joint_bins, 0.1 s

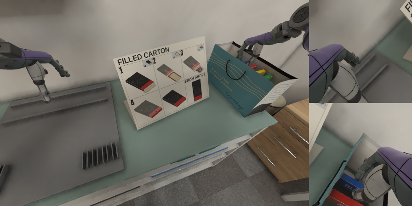R joints 94 77 -57 61 94 -62 -21, 527 -590 180, -1 0 -100, 100 2 -1, 21, tips 15 28 124, 24 65 125, 6 65 125, -10 40 65. L joints 83 40 -33 113 53 -97 30, 541 168 235, 0 0 -100, -96 26 0, 96, tips 15 12 123, 23 -104 125, 6 -107 125, -10 -40 66. Torso joints 414. Base. Head -19 49. Camera 166 -25 491, 62 -21 -76, -32 -95 0

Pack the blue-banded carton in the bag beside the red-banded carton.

131 127 137 127 122 117 129 58 128 128 128 128 128 128 128 128 128 128 128 128 127 128 128 128 128 129 128 255 128 128 128 128 128 128 128 128 128 128 128 128 129 128 128 128 128 128
